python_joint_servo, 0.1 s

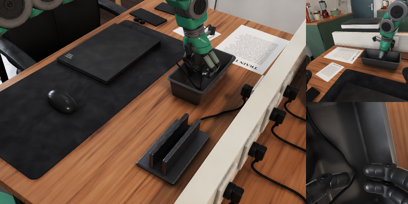R joints 24 23 -17 7 0 22 82, 866 -270 56, 25 -16 -95, 26 -94 23, 16, tips 0 -17 129, 12 16 131, -12 16 130. L joints 11 5 7 36 -58 -19 90, 654 89 296, 77 -59 -22, -63 -76 -16, 126, tips 0 75 145, 12 -74 147, -12 -74 147. Camera 263 -937 683, 41 64 -65, 86 -50 5
right.servo_j([0.423, 0.406, -0.293, 0.121, -0.007, 0.383, 1.440])
right.gripper.move(0.016)
right.move_thumb(0.000, -0.017, 0.129)
right.move_index(0.012, 0.016, 0.131)
right.move_middle(-0.012, 0.016, 0.130)
left.servo_j([0.193, 0.095, 0.118, 0.628, -1.021, -0.325, 1.569])
left.gripper.move(0.126)
left.move_thumb(0.000, 0.075, 0.145)
left.move_index(0.012, -0.074, 0.147)
left.move_middle(-0.012, -0.074, 0.147)

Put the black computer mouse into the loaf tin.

right.servo_j([0.421, 0.401, -0.292, 0.123, 0.001, 0.386, 1.436])
right.move_thumb(0.000, -0.018, 0.130)
right.move_index(0.012, 0.017, 0.131)
